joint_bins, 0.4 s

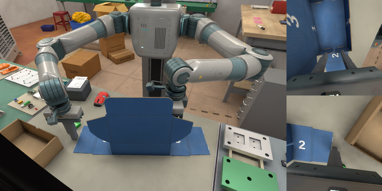R joints 84 34 -86 76 -95 88 -149, 718 -248 15, 0 0 -100, 19 -98 0, 0. L joints 86 31 -80 94 87 -98 -18, 641 157 85, 0 0 -100, -98 -19 0, 56. Torso joints 610. Base. Camera 1077 146 595, -76 -17 -63, -21 98 -1

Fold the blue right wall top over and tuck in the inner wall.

129 126 128 129 129 129 131 1 128 128 128 128 128 128 128 112 128 128 128 128
